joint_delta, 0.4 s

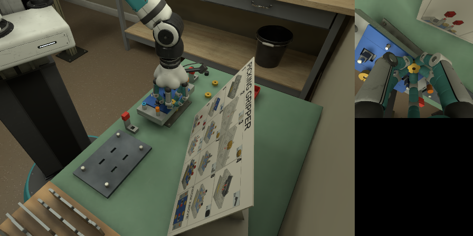R joints -45 44 97 0 40 125, 460 396 82, 0 0 -100, 16 -99 0, 19, tips 0 -17 146, 17 -5 146, 10 14 146, -11 14 145, -16 -6 146. Torso joints 775. Base. Camera 961 76 636, -56 38 -73, 58 82 -2

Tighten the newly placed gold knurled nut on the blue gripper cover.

R501500499502502895487t500499500i501500500m501500500r499500500l499500500 B500500500
